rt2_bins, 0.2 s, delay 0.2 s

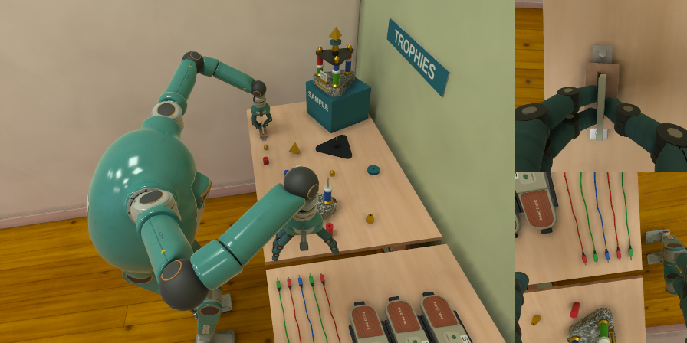R 433 -382 307, 0 1 -100, -99 14 0, 126, tips 0 -75 146, 12 74 147, -12 74 147. L 430 558 55, 0 21 -98, 100 -5 -1, 0, tips 0 9 145, 12 -8 146, -12 -8 146. Base. Camera 334 -902 1056, 2 75 -66, 99 -13 -11

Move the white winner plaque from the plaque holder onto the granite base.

0 128 128 128 128 128 128 0 128 128 128 128 128 128 128 128 128 129 111 157 128 128 128 254 128 128 128 128 128 128 128 128 128 128 128 128
